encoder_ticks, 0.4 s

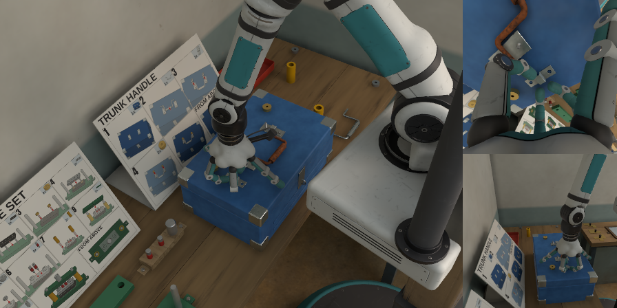R joints -24 33 129 1 19 -75, 414 162 160, -1 0 -100, -14 99 0, 28, tips 0 -22 132, 111 -36 131, 13 18 133, -13 18 133, -110 -36 132. Torso joints 860. Base. Camera -197 744 1213, 48 -45 -75, -73 -68 -5
1772,2419,3514,2057,2262,1198,28,0,-22,132,111,-36,131,13,18,133,-13,18,133,-110,-36,132,860,0,0,2048

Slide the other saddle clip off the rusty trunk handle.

1798,2370,3531,2056,2295,1174,28,0,-22,132,113,-37,128,13,18,133,-13,17,132,-114,-37,128,860,0,0,2048
